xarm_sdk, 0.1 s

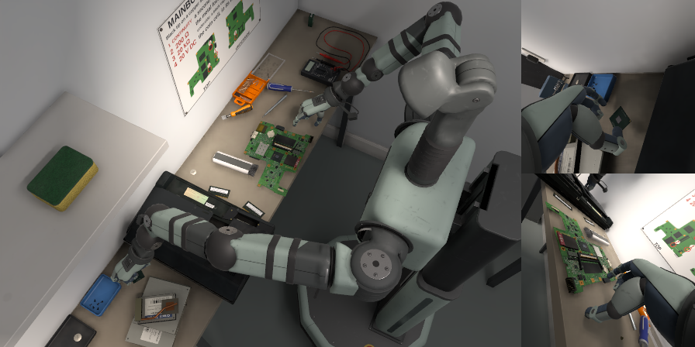R 406 -276 792, 21 17 -96, 77 58 26, 43, tips 13 1 104, 13 77 105, 5 37 62, -9 33 56. L 645 382 768, -1 0 -100, -51 -86 0, 29, tips 13 -10 91, 13 -68 91, 5 -37 63, -8 -34 56. Base. Camera 130 523 1971, 24 -42 -87, -90 -44 -4
right.set_servo_cartesian([406.2, -275.8, 792.4, 164.7, -0.5, 127.1])
right.set_gripper_position(452)
right.move_thumb(12.7, 1.5, 104.4)
right.move_index(12.5, 77.2, 105.2)
right.move_middle(5.5, 36.7, 62.4)
right.move_ring(-8.5, 33.3, 55.5)
left.set_servo_cartesian([644.6, 381.7, 768.5, 179.8, 0.6, -30.9])
left.set_gripper_position(307)
left.move_thumb(13.2, -10.4, 90.8)
left.move_index(13.2, -67.7, 90.9)
left.move_middle(5.1, -36.6, 62.9)
left.move_ring(-8.2, -33.6, 55.9)
base.move(0.0, 0.0, 0.0)

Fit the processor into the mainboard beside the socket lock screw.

right.set_servo_cartesian([406.0, -275.7, 792.4, 164.6, -0.5, 127.1])
right.set_gripper_position(447)
right.move_thumb(12.7, 1.6, 104.4)
right.move_index(12.5, 76.9, 104.8)
right.move_middle(5.5, 36.8, 62.5)
right.move_ring(-8.5, 33.3, 55.6)
left.set_servo_cartesian([644.8, 379.1, 749.4, 179.9, 0.5, -30.9])
left.set_gripper_position(313)
left.move_thumb(13.3, -9.8, 90.3)
left.move_middle(5.1, -37.3, 62.4)
left.move_ring(-8.2, -33.6, 56.0)
